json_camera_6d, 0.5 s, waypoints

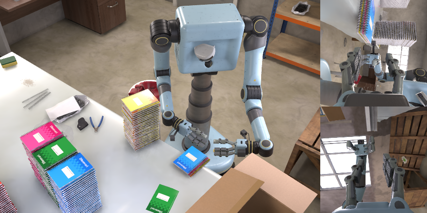R 221 170 1693, 77 47 -43, -3 70 71, 44. L 265 192 1617, -97 0 23, -16 -75 -64, 58. Camera 2036, -1 -73 -68
{"right": {"position": [0.221, 0.170, 1.693], "rotation": [-0.637, 0.534, -0.556, -0.031, 0.703, 0.710], "gripper": 0.044}, "left": {"position": [0.265, 0.192, 1.617], "rotation": [-0.174, 0.663, -0.728, -0.156, -0.749, -0.644], "gripper": 0.058}}

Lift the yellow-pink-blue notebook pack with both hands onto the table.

{"right": {"position": [0.227, 0.125, 1.740], "rotation": [-0.575, 0.568, -0.589, -0.029, 0.705, 0.709], "gripper": 0.044}, "left": {"position": [0.253, 0.185, 1.621], "rotation": [-0.204, 0.663, -0.720, -0.173, -0.749, -0.640], "gripper": 0.061}}
